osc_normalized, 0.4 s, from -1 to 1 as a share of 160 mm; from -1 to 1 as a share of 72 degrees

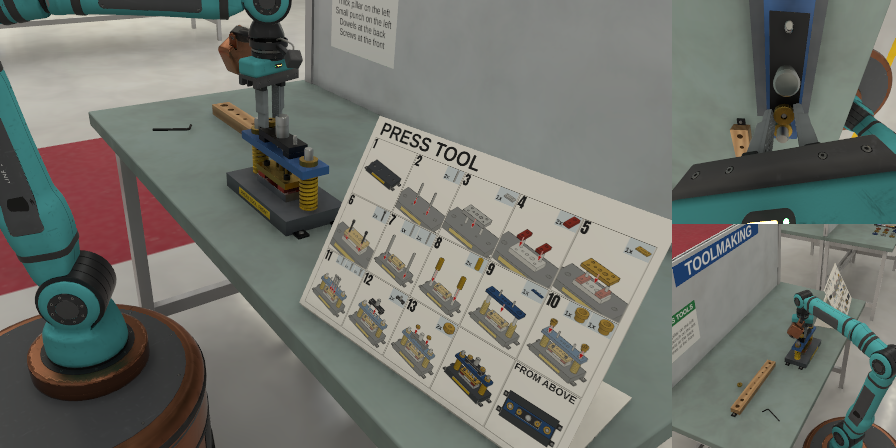R 321 -338 1028, 0 0 -100, -99 13 0, 27. Base. Camera -568 -1053 1418, 74 47 -48, 54 -84 3

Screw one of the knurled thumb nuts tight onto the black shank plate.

[0.001, 0.000, 0.000, 0.000, 0.001, -0.637, 0.74, 0.000, 0.000, 0.000]
